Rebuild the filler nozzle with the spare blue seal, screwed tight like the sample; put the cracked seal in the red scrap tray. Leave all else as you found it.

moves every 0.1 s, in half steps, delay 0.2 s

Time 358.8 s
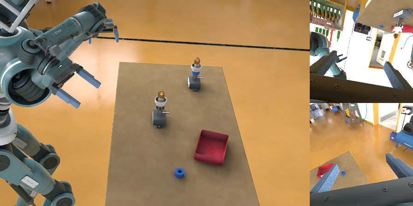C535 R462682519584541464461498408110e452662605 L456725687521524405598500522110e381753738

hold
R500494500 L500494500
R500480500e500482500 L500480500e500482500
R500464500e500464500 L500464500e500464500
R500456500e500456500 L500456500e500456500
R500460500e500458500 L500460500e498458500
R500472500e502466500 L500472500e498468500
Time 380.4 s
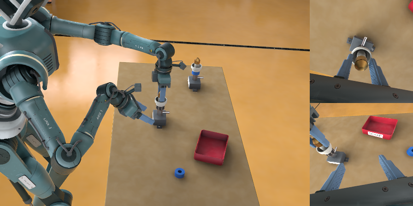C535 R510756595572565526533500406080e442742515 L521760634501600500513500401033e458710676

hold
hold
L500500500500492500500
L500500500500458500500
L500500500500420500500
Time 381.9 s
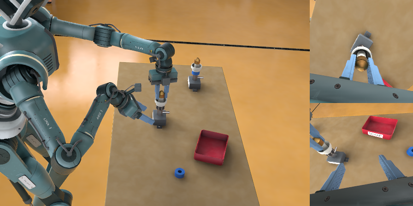C535 R510756595572565526533500406080e442742515 L521760634501600501587499549026e458713675

L500500500498386500500
L500500500498386502500
L500500500498388502500
L500500500498386500500
L500500500498386500500e498514498
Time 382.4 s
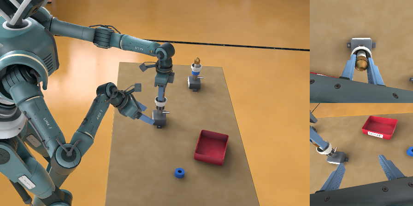C535 R510756594572565526533500406080e442742515 L521760634501600501492499600026e458714674

L500500500498386500500
L500500500498386500500
L500500500498386500500
L500500498498386500500
L500500498498386500500
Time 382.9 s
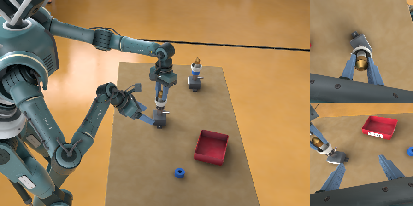C535 R510756595572565526533500406080e442743515 L521760634501600501415500552026e457716673

L500500500498386500500
L500502500500388500500e497512491
L500502500500394500500
L500502498500408500500
L500502498500444500500
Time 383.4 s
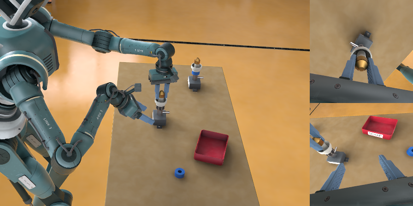C535 R510756595572565526533500406080e442742515 L521759634501600500411501455026e457718672

L500502500498478500500
hold
L500502500500500500500
hold
hold
L500502498500502500510
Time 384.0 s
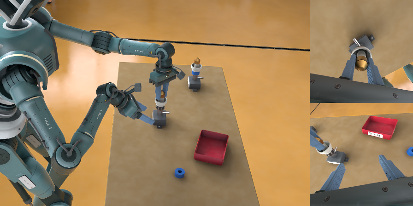C535 R510756595572565526533500406080e442743515 L521759634501600500425501433026e457718671

L500502498500502500508
hold
hold
L500498502500506500504
L500498502500542500500
L500500500500582500500
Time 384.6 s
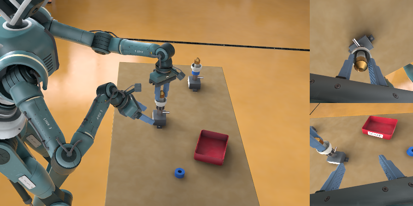C535 R510756595572565526533500406080e442743515 L521760634501600500424501435038e457718671

L500500500500604500500
L500500500500610500500
L500500500498614500500
L500500500498614500500
L500498500500612500500
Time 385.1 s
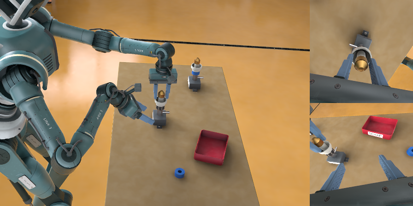C535 R510756595572565526533500406080e442742515 L521760634501600500400501509038e457716673

L500498500500614498500
L500500500500612498500e502500502
L500500500500614500500
L500500498500614500500
L500500500500614500500
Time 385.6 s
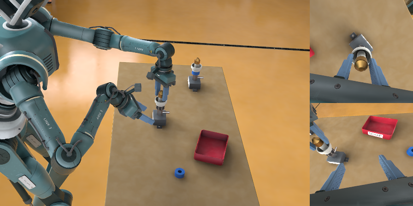C535 R510756595572565526534500406080e442742515 L521760634501600500457500590038e458715674

L500500502500614500500
L502500500500614500500
L502500498498614500500
L500500500498614500500
L500500502500614498500
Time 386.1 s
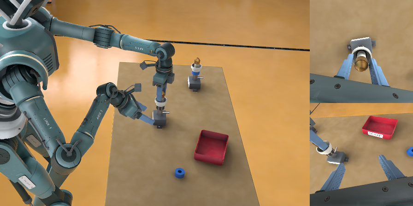C535 R510756595572565526533500406080e442742515 L521760634500600501557499582038e458713675

L500500500500614498500
L500498500500614500500
L500500500500614500500
L500500500500614500500e500500498
L500500500500612500500
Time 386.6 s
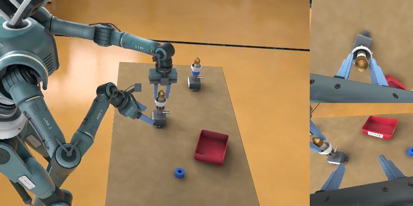C535 R510756595572565526533500406080e442742515 L521760634501600500600499492038e458711676

L500500500500612500500
L500500500500614500500
L500500500500614500500
L500500500500612498500
L500500500500608498500
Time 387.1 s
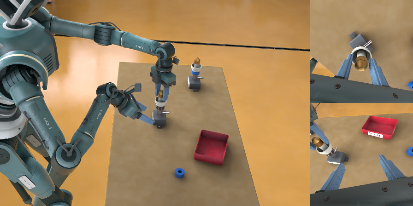C535 R510756595572565526533500406080e442742515 L521760634500600500534500406038e458710676

L500500500500598500500
L500500500500562500500
hold
L500500500
L500500500500500500462
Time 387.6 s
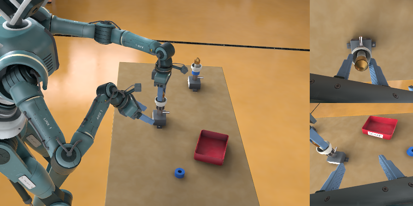C535 R510756595572565526533500406080e442742515 L521760634501600500468500405038e458709677

hold
hold
hold
L500500500500492500500
L500500500500456502500
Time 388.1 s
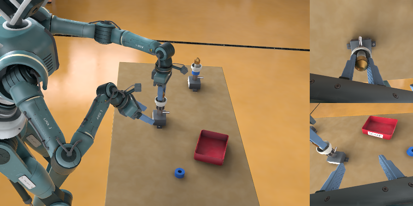C535 R510756595572565526533500406080e442742515 L521760634501600500468500405026e458709677

L500500500500418502500
L500500500500396502500e499510494
L500500500500388502500
L500500500500386502500
L500500500500386502500
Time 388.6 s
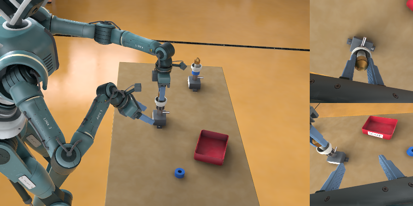C535 R510756595572565525533500406080e442743515 L521760634501600500528500404026e458710676

L500500500498386502500
L500500500498386502500
L500500500498386502500
L500500498498386502500
L500500498498386502500
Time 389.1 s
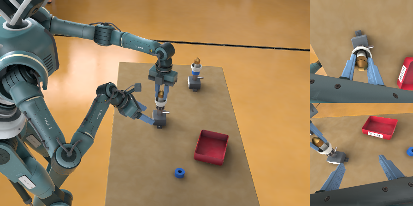C535 R510756595572565526533500406080e442743515 L521760634501600501597499476026e458711676

L500500498498386500500e498512498
L500500498498386500500
L500500500498388500500
L500500500498388500500
L500500498498386500500
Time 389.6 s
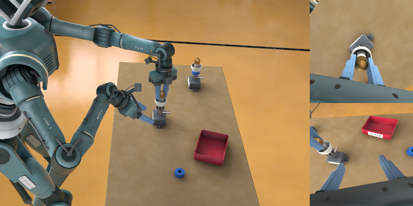C535 R510756595572565526533500406080e442742515 L521759634501600501562499578026e458713675

L500500498498386500500
L500500498498386500500
L500500500498386500500
L500500500498386500500e499514496
L500500500498386500500
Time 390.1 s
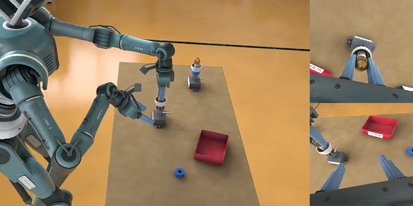C535 R510756595572565526533500406080e442742515 L521759634501600501473499596026e458714674

L500500500500386500500
L500500500500386500500
L500500500500386500500
L500502500500386500500
L500502500500388500500
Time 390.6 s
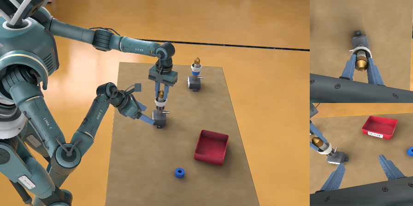C535 R510756595572565526533500406080e442742515 L521759634501600501403500525026e457716672

L500502500500392500500
L500502500500404500500
L498502500500440500500
L498502500500478500500
hold
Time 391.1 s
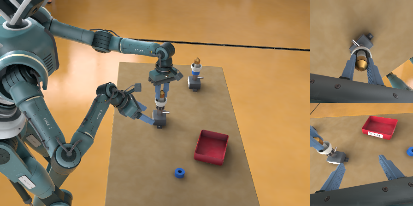C535 R510756595572565526533500406080e442742515 L521759634501600500423501437026e457718672

hold
L498502500500502500510
L498502500500502500508
hold
L502498500500500500500
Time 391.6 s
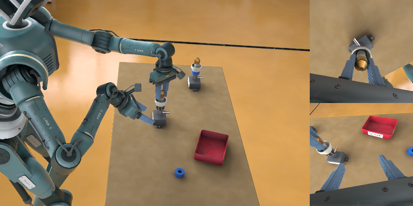C535 R510756595572565526533500406080e442742515 L521759634501600500425501434036e457718672

L502498500500506500504
L500500498500542500500e498502498
L500500500500582500500
L500500500500606500500
L502498502500612500500
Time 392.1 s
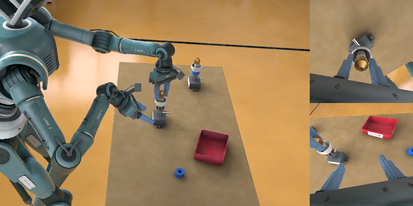C535 R510756595572565525533500406080e442743515 L521759634501600500413501450038e457718672

L500500500500614500500
L500500500498614500500
L500500500498614500500
L500500500500612498500
L500500500500612498500
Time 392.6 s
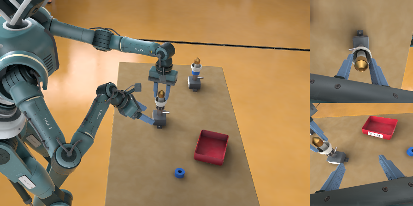C535 R510756595572565526533500406080e442742515 L521759634500600500413500549038e457715673

L500500500500612500500
L500500500500614500500
L500498500500614500500e500498500
L500500500500614500500
L500500500500614500500
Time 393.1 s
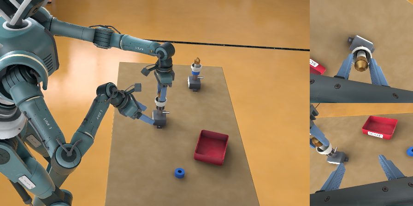C535 R510756595572565526533500406080e442743515 L521759634501600500498500600038e458714674

L500500500500614500500
L500500500498614500500
L502500500498612500500
L502498500500612498500
L500500500500614498500
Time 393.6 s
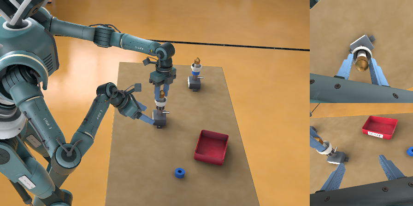C535 R510756595572565526533500406080e442743515 L521759634500600500585500552038e458712675

L500500500500614500500
L500500500500614500500
L500500500500612500500
L500500500500614500500
L500500500500614500500
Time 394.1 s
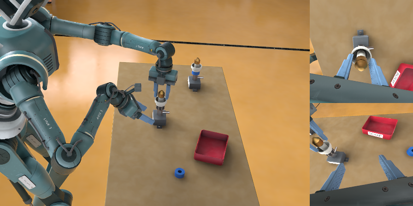C535 R510756595572565526533500406080e442743515 L521759634501600500588499453038e458710676

L500500500500614500500e500500498
L500500500500612500500
L500500500500608500500
L500500500500596498500
L500500500500560500500
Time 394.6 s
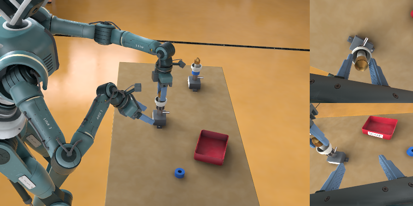C535 R510756595572565526533500406080e442742515 L521759634500600500504500400038e458709676

L500500500500524500500
hold
L500500500500500500462
hold
hold
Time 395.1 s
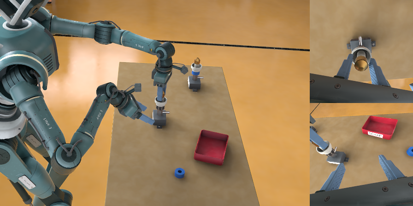C535 R510756595572565526533500406080e442742515 L521759634501600500468501405038e458709676

hold
hold
hold
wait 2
L500500500500456500500
L500500500500414500500
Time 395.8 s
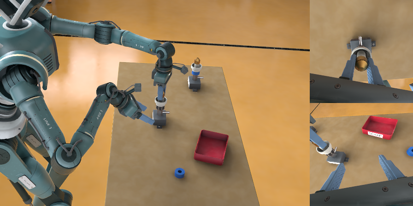C535 R510756595572565526533500406080e442742515 L521759634501600500471500404026e458709676

L500500500500394500500
L500500500500388500500
L500500500500386500500e498510498
L500500500500386500500
L500500498500388502500
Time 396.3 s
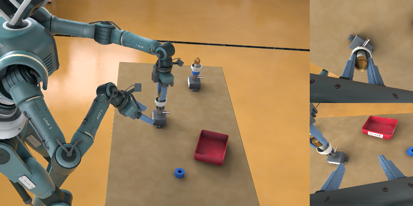C535 R510756595572565526533500406080e442742515 L521759634501600500556500417026e458710676

L500500498500386502500
L500500498500386500500
L500500498498386500500
L500500498498386500500
L500500498500386500500
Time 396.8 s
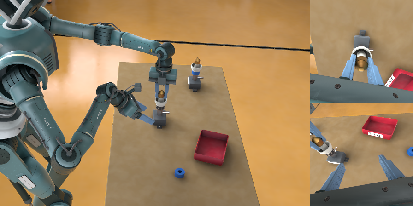C535 R510756595572565526533500406080e442742515 L521759634501600501600499507026e458711676

L500500498498388500500e501512496
L500500498498386500500
L500500498500386502500
L500500498498386500500
L500500498498388500500
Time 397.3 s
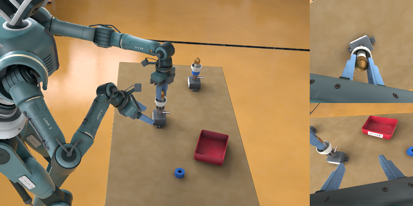C535 R510756595572565525533500406080e442743515 L521759634501600501534499594026e458713675

L500500500500386502500
L500500500500386500500
L500500500498388500500
L500500500498386500500e499514494
L500500500500388502500
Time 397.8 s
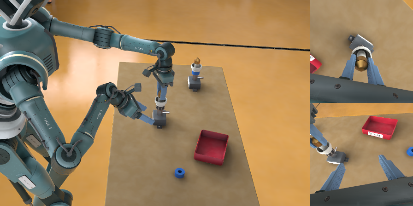C535 R510756595572565526533500406080e442743515 L521759634501600500436501577026e458714674

L500500500500388502500
L500500500502386500500
L500500500502386500500
L500500500500388500500
L500500500500392500500
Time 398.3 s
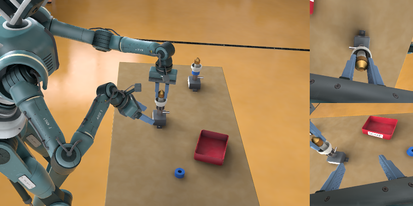C535 R510756595572565526533500406080e442742515 L521759634501600501400501495026e457716672

L500500500500402500500
L498494500500440500500
L498490500500478500500
L500490500
hold
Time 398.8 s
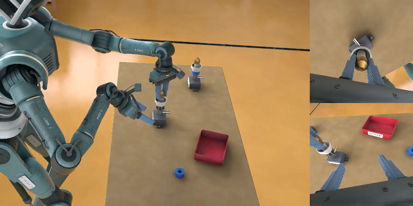C535 R510756595572565526533500406080e442742515 L521758634501600500425501434026e457717672

hold
hold
R503500521500494500500e508512515 L500478502
R506500541500490500500 L500458510
R510498566500484500500 L510458542
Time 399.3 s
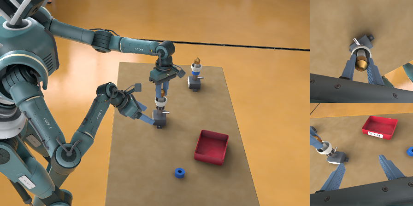C535 R510756596571565527535500406080e442743516 L521756634501600501425501434026e457716672

R514496583500480500500 L517470575
R514498597500478500500 L522484598
R513500599500476500500 L521492604
R519506592500478500500 L519498604
R526514581500484500500e527508563 L518500596e496496538
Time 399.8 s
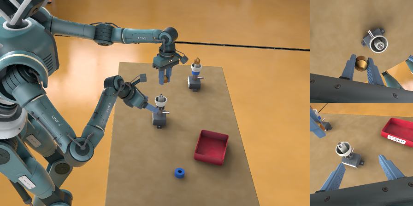C535 R513756618565565539551500414080e452746531 L525749653501600500425501434026e458712683

R533526562500490500500 L515500573
R536534544 L511500550
R534530527 L506498525
R526522518
R513514508 L500500500
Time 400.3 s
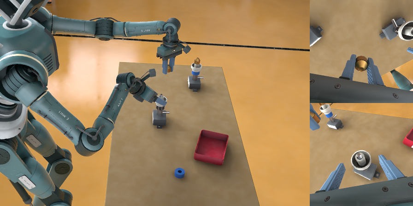C535 R522763633562565544558500419080e457747544 L529749670501600500425501434026e457711689

hold
hold
hold
R503506505502500500486
R507510507502500498468
R505510507
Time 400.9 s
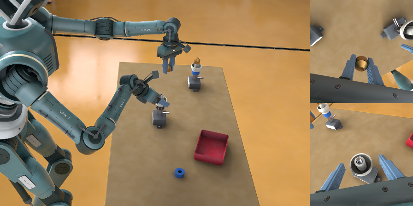C535 R523764634562565544558500419080e457748545 L529749671501600501425501434026e457711689

hold
hold
hold
hold
R500494498500500500496
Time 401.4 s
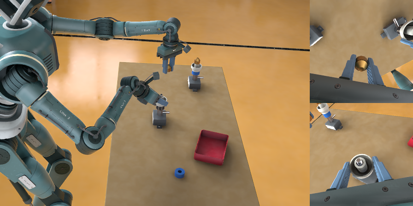C535 R524766635562564545558500419051e457748546 L529749671501600501425501434026e457711689

R500476498
R500454500
R498436500
R494432499
R472452496e506490499
R450480495e491508491
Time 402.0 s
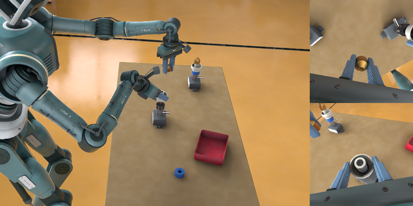C535 R524755635562564545558500419051e461743546 L529749671501600501425501434026e457711689

R432524492500502500500e474528482
R427562491e461542476
R430586492500502500500e451550474
R440592495500502500500e449546478
R452592495e450540482
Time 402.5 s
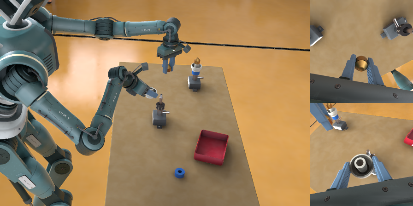C535 R509760634563564544557500418051e453751541 L529749670501600501425501434026e457711689

R462588496500502502500
R476572498
R490552500
R498526500
hold
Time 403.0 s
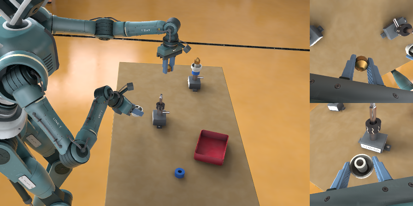C535 R498783633563565543556500417051e443759538 L529749670501600501425501434026e457711689

hold
hold
R500508500
R500518500
R500522500
R500518502502500498500
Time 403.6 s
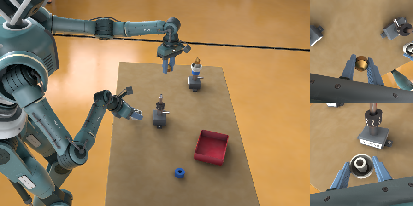C535 R498785632563565543556500417051e442759538 L529749671501600501425501434026e457711689

R500512502
R500504500500500500515
hold
hold
R500500500
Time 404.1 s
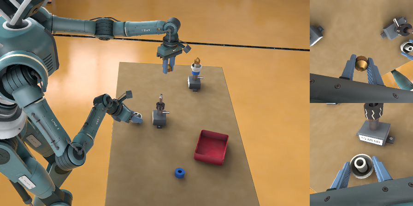C535 R498788633563564543556500417058e441760538 L529749670501600501425501434026e457711689

R498498498500500500495
R485486490
R473468480
R478444474
R496426475e515478480
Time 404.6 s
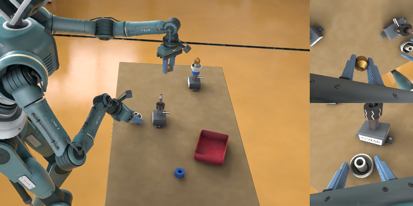C535 R496786631563564543556500417061e441759535 L529749671501600501425501434026e457711689

R528416486500498500500e533470495
R559418499500496498500
R582440506
R593466512500498498500
R586500521500498500500
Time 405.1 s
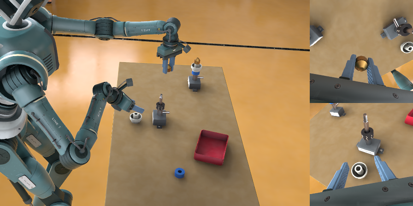C535 R503766628563564544557500418061e450751534 L529749670501600501425501434026e457711689

R570524529
R550534528
R533530523
R516520513
hold
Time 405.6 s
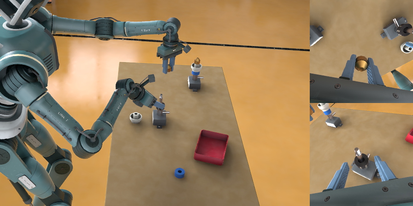C535 R522769633563564545558500419061e456749543 L529749671501600501425501434026e457711689

hold
hold
hold
R503506505500500498490
R509510507500500498468e497508510
Re497506508
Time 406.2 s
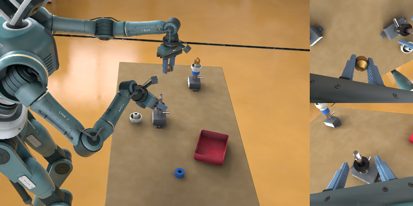C535 R523770634563563545558500419061e456749544 L529749670501600501425501434026e457711689

hold
R500500500
hold
hold
R500496500
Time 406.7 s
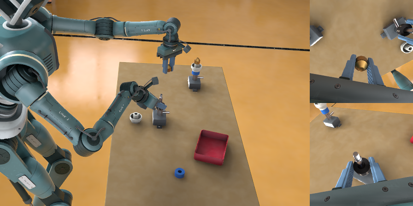C535 R524772635563563545558500419036e455750545 L529749670501600501425501434026e457711689

R500478500500500500490
R500452500
R500422500
R500404498
R501396494
R512406486502504498500e522470503
